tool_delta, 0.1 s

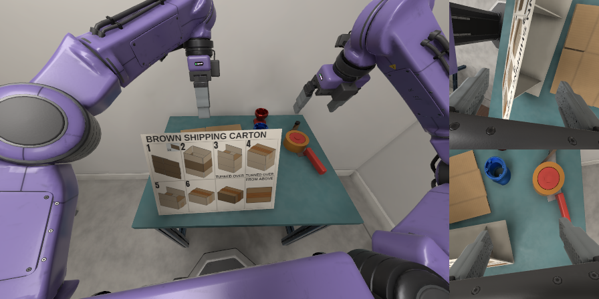R 265 255 379, -1 95 31, 100 -1 5, 94. L -55 245 358, 3 94 -34, -9 34 94, 94. Base. Head -8 50. Camera 572, 0 77 64, 100 0 0

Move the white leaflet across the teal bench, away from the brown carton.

R500500500 L494499519507501501460 B500500500
